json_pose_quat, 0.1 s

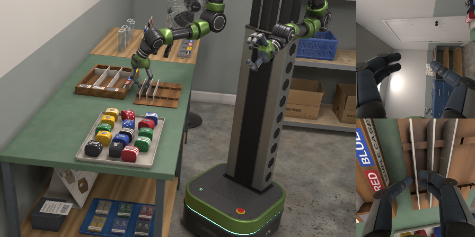R 443 -333 40, -7 9 -99, -58 80 11, 12, tips 0 -15 145, 12 14 146, -12 14 146. L 441 221 349, 99 -6 16, 17 11 -98, 55, tips 0 37 135, 12 -35 135, -12 -36 136. Base. Camera 1850 1063 845, -69 -57 -44, -66 75 7
{"right": {"position": [0.443, -0.333, 0.040], "rotation": [0.018, 0.308, -0.950, -0.053], "gripper": 0.012, "thumb": [0.000, -0.015, 0.145], "index": [0.012, 0.014, 0.146], "middle": [-0.012, 0.014, 0.146]}, "left": {"position": [0.441, 0.221, 0.349], "rotation": [0.554, -0.416, 0.497, -0.523], "gripper": 0.055, "thumb": [0.000, 0.037, 0.135], "index": [0.012, -0.035, 0.135], "middle": [-0.012, -0.036, 0.136]}, "base": [0.000, 0.000, 0.000]}

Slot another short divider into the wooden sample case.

{"right": {"position": [0.443, -0.332, 0.039], "rotation": [0.018, 0.309, -0.950, -0.052], "middle": [-0.012, 0.013, 0.146]}, "left": {"thumb": [0.000, 0.037, 0.134], "index": [0.012, -0.036, 0.136]}, "base": [0.000, 0.000, 0.001]}
